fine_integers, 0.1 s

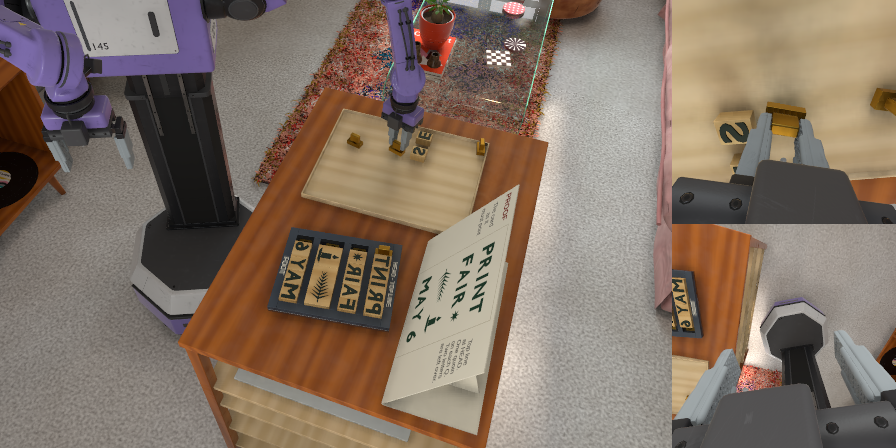R 490 1 412, 0 0 -100, 0 -100 0, 94. L 122 609 53, 0 0 -100, -66 -75 0, 25. Base. Camera 1226 340 1156, -61 6 -79, 8 100 1
48953,55,41178,31400,-16,-2,9400,12214,60916,5322,-29357,11148,8,2532,0,0,0

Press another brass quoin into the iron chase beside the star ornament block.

48931,-76,41195,31417,-18,8,9400,13589,60288,8700,-29455,10892,8,32,1,-15,2
